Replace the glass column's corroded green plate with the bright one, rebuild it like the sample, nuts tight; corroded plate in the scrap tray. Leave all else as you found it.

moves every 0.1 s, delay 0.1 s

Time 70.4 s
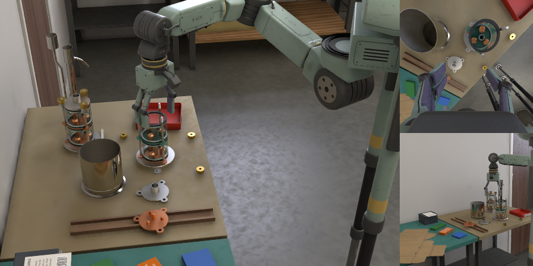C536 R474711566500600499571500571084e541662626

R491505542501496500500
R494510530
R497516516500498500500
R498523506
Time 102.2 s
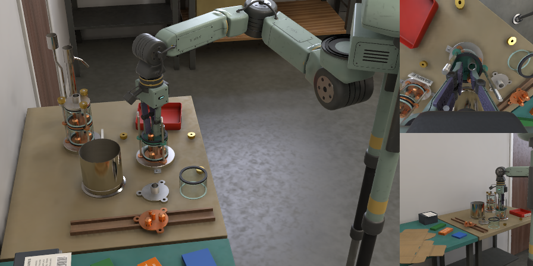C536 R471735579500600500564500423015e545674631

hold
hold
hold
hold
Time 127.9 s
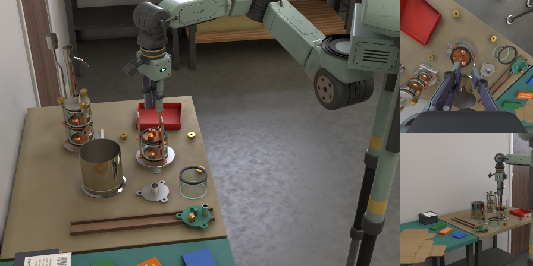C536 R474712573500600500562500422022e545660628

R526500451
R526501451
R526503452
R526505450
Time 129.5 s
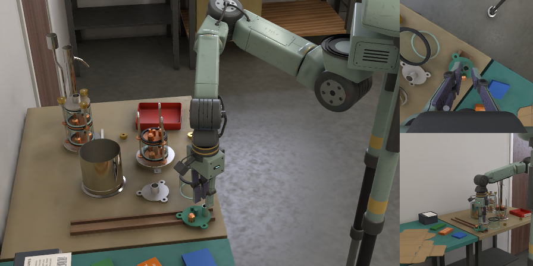C536 R507744514500600500562500422022e518663602

hold
hold
R500504501
R500509501
R500511501
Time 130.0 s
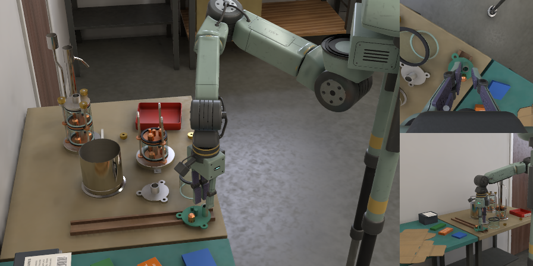C536 R507744514500600500562500422022e518663602

R500510500
R500506500
hold
hold
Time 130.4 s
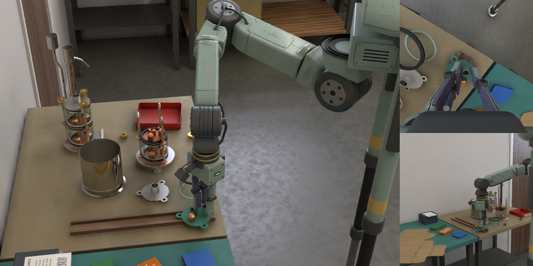C536 R507748515500600500562500422022e517665602

R500500500500500500487
hold
hold
hold
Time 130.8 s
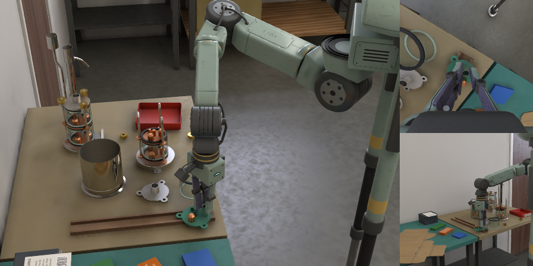C536 R507748515500600500562500422014e517665602

hold
hold
hold
R500500500500500500492
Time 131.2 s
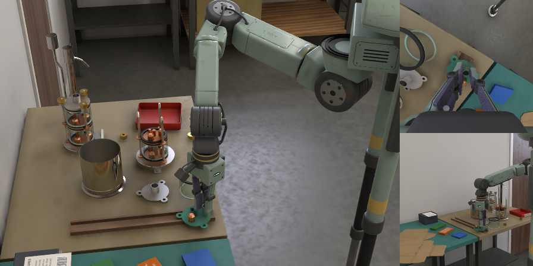C536 R507748515500600500562500422013e517665602

hold
hold
hold
hold
R500494500
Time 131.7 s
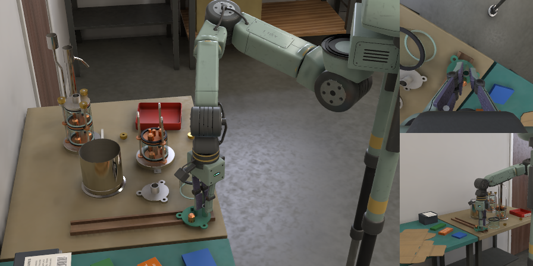C536 R507748515500600500562500422013e517665602

R500486500
R500475501
R499465502
R496456507e512484509
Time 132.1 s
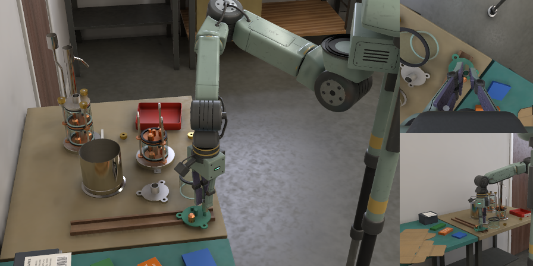C536 R507742515500600500562500422013e519662603

R493452513
R489454521
R486459527
R482466534
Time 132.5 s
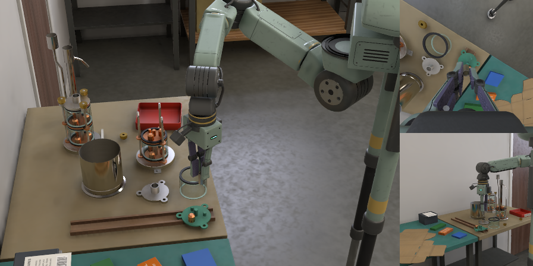C536 R504723520500600500562500422013e526655608

R478472540
R477479544
R476485545501499500500
R476490546
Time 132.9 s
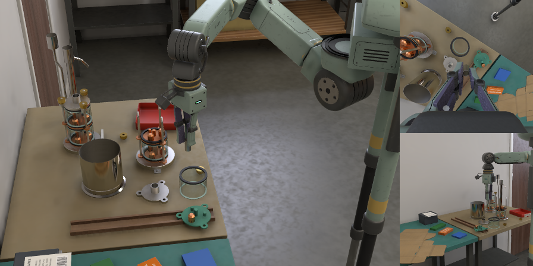C536 R495710536500600499562499422013e535653618

R475493547
R475497547
R474499548
R475500547
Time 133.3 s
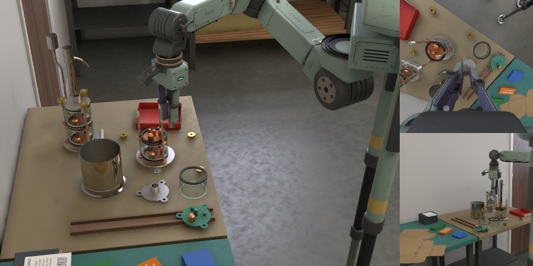C536 R482706559500600499563499422013e543656626

R476501546
R480504539500499500500
R484508530
R491516516
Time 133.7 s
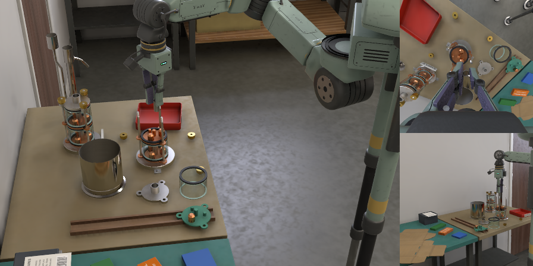C536 R473707575501600499563499423013e545659628

R497525505
R499532500
R500534500
R500527499
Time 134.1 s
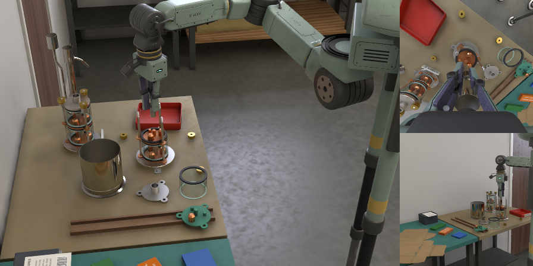C536 R470717580501600500563499423013e545664629

R500518500
R500509499
hold
hold
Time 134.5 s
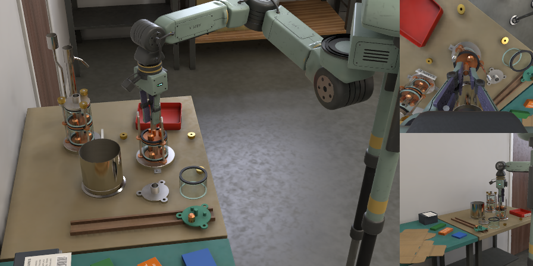C536 R470726579501600500563499423013e545668630

hold
R500502500
R500506500
R500509500
R500511500
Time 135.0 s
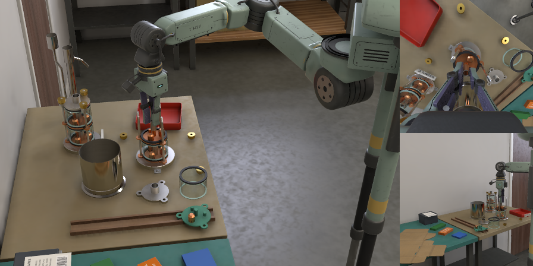C536 R470728579501600500563499423013e545669630

R500511500
R500509500
R500506500
hold
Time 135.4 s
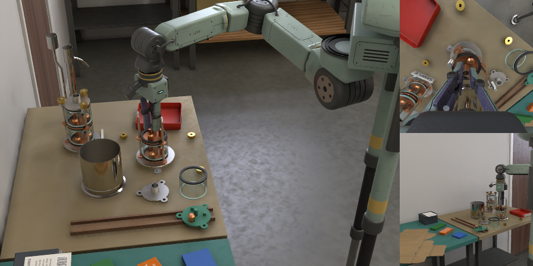C536 R470732579500600500564499423013e545671631

hold
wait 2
R500500500500500500510
R500500500500500500508
hold
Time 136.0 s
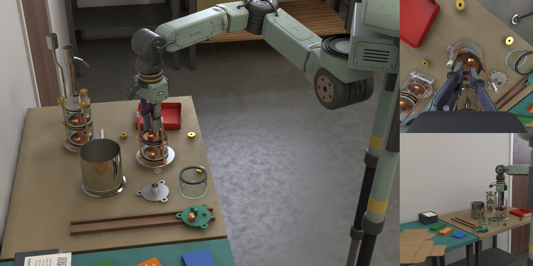C536 R470732579500600500563499423013e545671631

hold
R500497500
R500492500
R500482500
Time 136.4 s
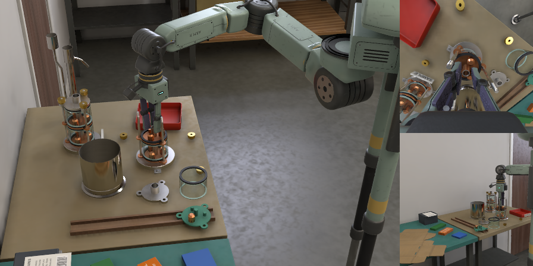C536 R470731579500600500563499423021e545670631

R500470501e501489498
R500466501
R500469500
R501476496500499500500
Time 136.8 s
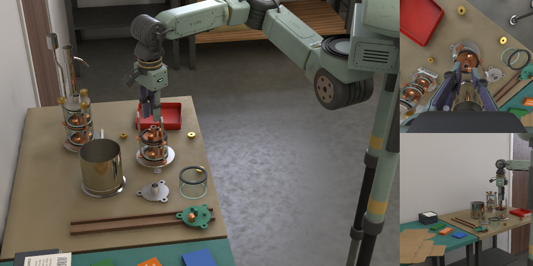C536 R471719580500600499563500423021e545665630

R503482491500497500500
R508487479500494500503
R513493466500492500500
R516498457500492500500
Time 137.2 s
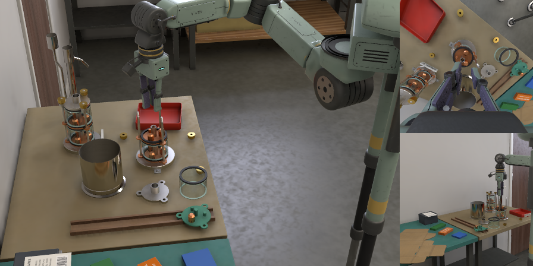C536 R472712575500600499567500426022e545662628

R517499452500491500500
R518500451500491499500
R519502450500490499500
R518504451500490500500
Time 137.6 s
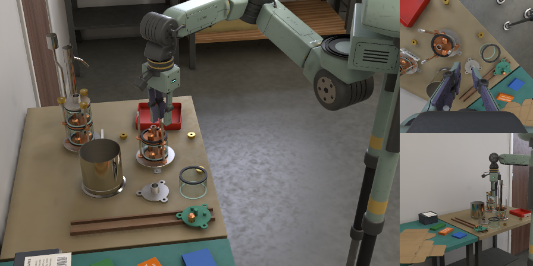C536 R481711552500600500577500437024e537659621

R517506452499490500500
R518510453499489500500
R517515453499489500500
R516520456500488500500
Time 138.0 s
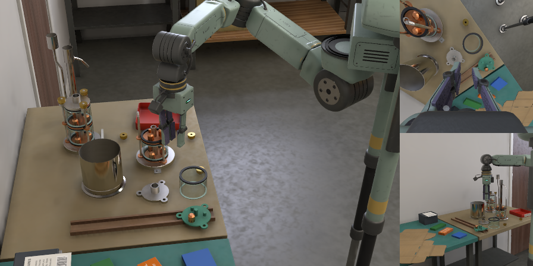C536 R490715532500600500587500450024e527659612

R515527459500488500500
R513534464499488500500
R511540471499487500500e480523482
R508543479499488500500
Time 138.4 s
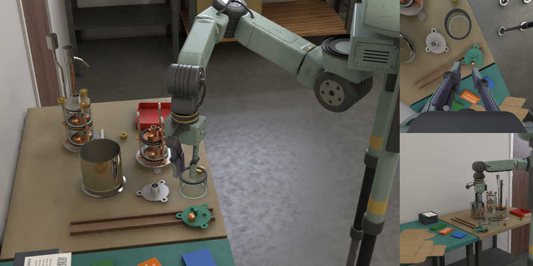C536 R496725517500600500593500464024e519662604

R505541487499490500500
R503535493500492500500
R501523498500496500500
R500513500499498500500
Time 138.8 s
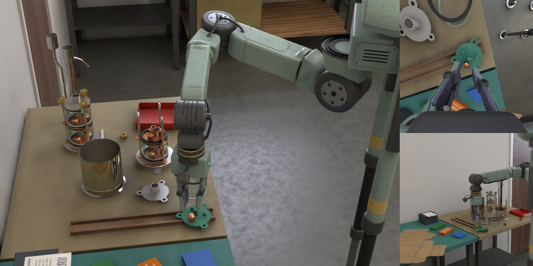C536 R499744510500600500598500480024e514673598

hold
hold
hold
hold
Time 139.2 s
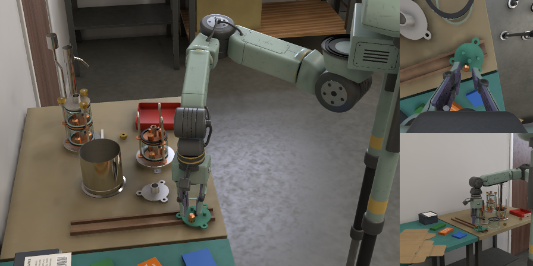C536 R499746510500600499598500481024e514674599

R500505500
R501511500
R501514500
R500512499
R500507500
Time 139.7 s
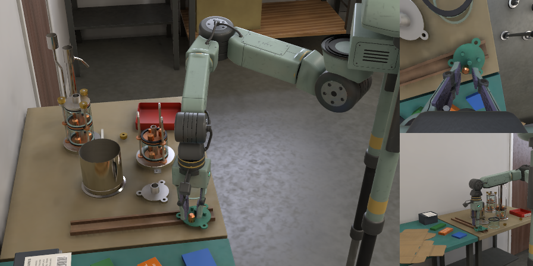C536 R499750510500600500598500481024e513676599

hold
R500500500
R500500500500500500487
hold
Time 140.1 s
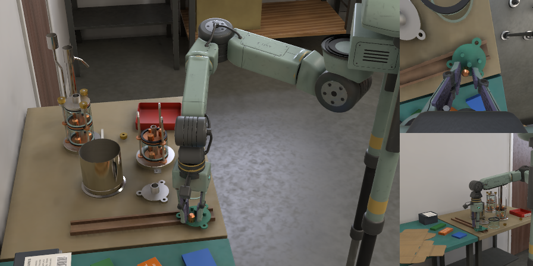C536 R499752510500600499598500481024e513677599

hold
hold
hold
hold
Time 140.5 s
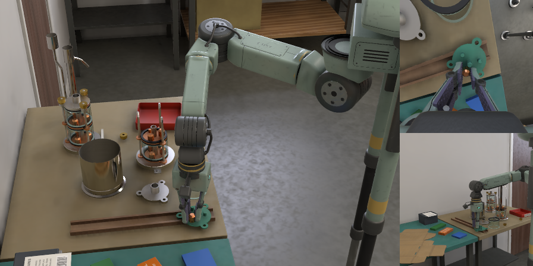C536 R499752510500600499598500481016e513677599

R500500500500500500494
hold
hold
hold
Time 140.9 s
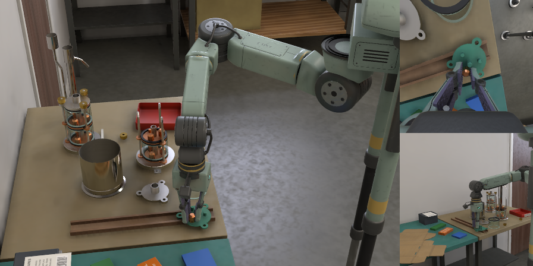C536 R499752510500600499598500481015e513677599

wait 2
R499493500
R499486500
R500483500
R500481500500498500500
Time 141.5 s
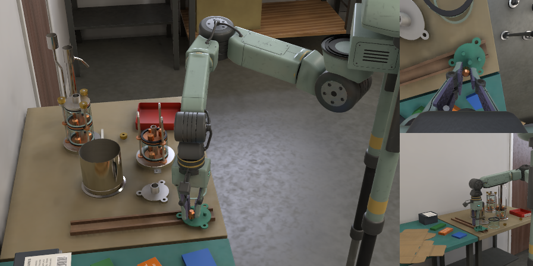C536 R499748510500600499598500481015e514675599

R499473502500496500500
R498464506501494500500
R495457513501491500500
R492453521500489500500
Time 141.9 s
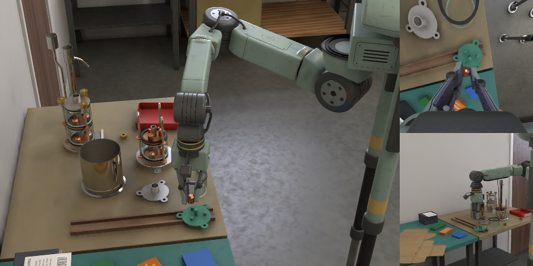C536 R498735512500600500599500488015e515669600

R488457530500488499500
R486464536500488499500e519495523
R483472542500488500500
R482479546501488500500
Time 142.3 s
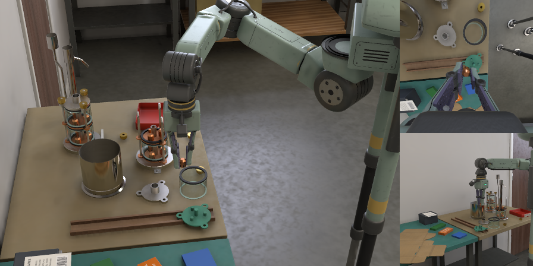C536 R492717525500600499600500506015e523663609

R480485550501489500500
R480490550501490500500
R480494551501490500500
R480497550501491500500e521500517
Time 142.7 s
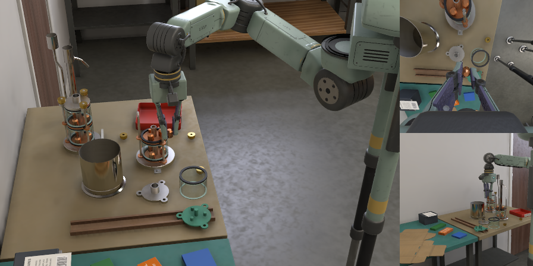C536 R483711546500600499597500522015e532665619

R480499551500491500500e522492514
R480500552500491500500e519495512
R480500552501491501500e514502510
R480502549501491501500
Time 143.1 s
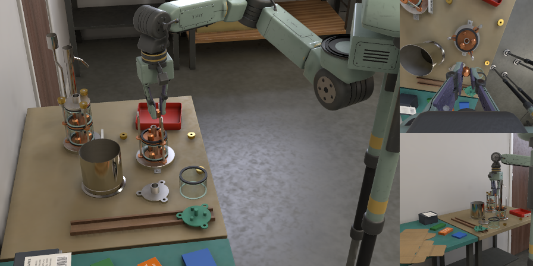C536 R474710568501600499594500535015e541664626

R484505539501493500500
R489509528501494500500
R494515513
R498522504
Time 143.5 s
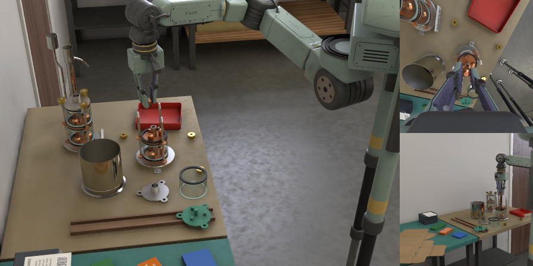C536 R467713583501600500589500545015e543667629

R500530500500499500500
R500534499
R500529500
R500519500
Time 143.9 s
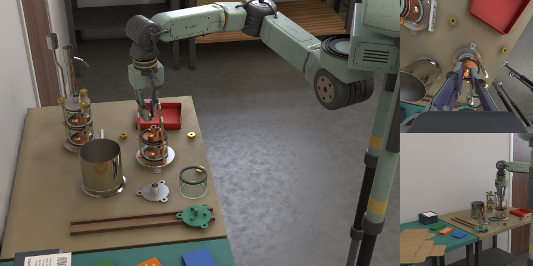C536 R467726584501600500589499546015e544673630

R501508500
hold
R500500500
hold
R500501500
R500504499
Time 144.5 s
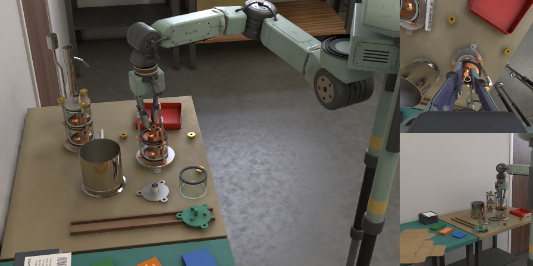C536 R467730584501600500589500546015e544675631

R500508499
R499510500
R499510500
R500509500
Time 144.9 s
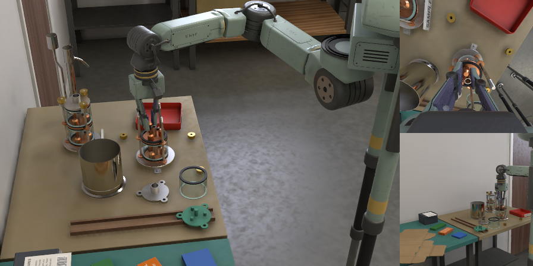C536 R467733584501600500589500546015e544677631

R500509500
R500506500
hold
hold
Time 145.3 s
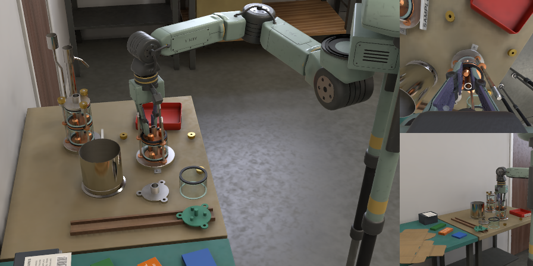C536 R467736584501600500589500546016e544678631

R500501500500500500510
R500501500500500500507
hold
hold
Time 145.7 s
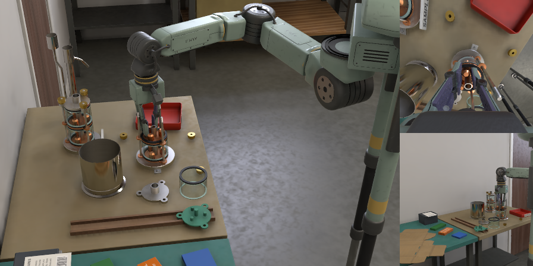C536 R467736584501600500589499546022e544678631

R500496500
R500489500
R500479500
R500467500
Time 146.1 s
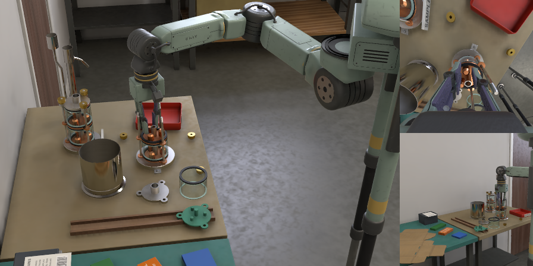C536 R467731584500600500589500546023e544676631

R500462500
R500463500
R501470498500499500500
R503477495500498500500
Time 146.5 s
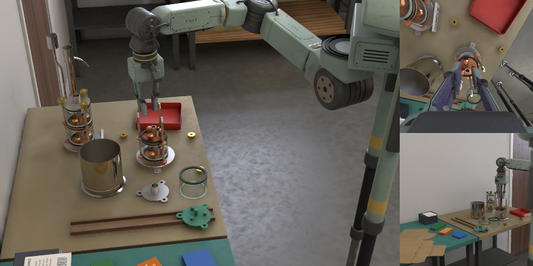C536 R467716583500600500589500546023e544668629

R511485486500495500540
R521491473500492500540
R528496463500491500540
R532498457500490500540
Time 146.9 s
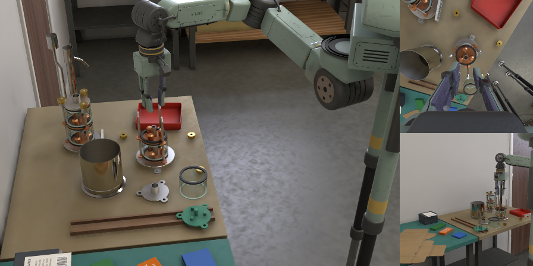C536 R474711575500600500584500554033e545666629

R533501456500490499540
R533504455500489499540
R532512458499488500533
R528523462499487500500
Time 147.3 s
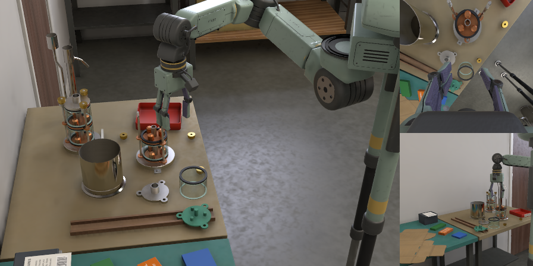C536 R490713554499600500573500568072e542665628

R523535469499487499500
R517546477499487499500
R510548486500488499500
R506544492500490500500e494526500
